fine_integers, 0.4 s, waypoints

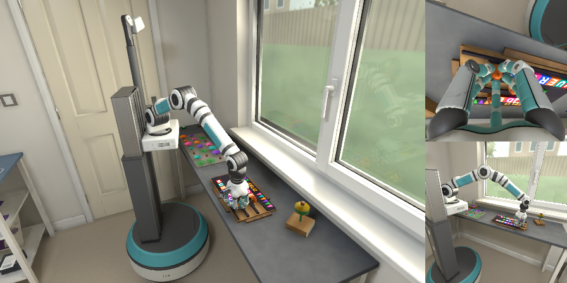R 435 -524 41, 1 13 -99, 37 92 12, 21, tips 0 -18 146, 18 -6 147, 12 15 147, -11 14 147, -16 -6 147. Base. Camera 274 -1388 776, 7 90 -42, 99 -10 -6
43506,-52351,4117,-5923,-30628,-2038,2060,0,-1757,14594,1844,-586,14710,1191,1534,14716,-1064,1440,14682,-1588,-572,14688,0,0,0

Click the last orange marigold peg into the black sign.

43468,-52235,5425,-5868,-30825,-816,2522,0,-2092,14485,2109,-702,14594,1359,1778,14613,-1280,1707,14566,-1953,-678,14564,2,-13,1
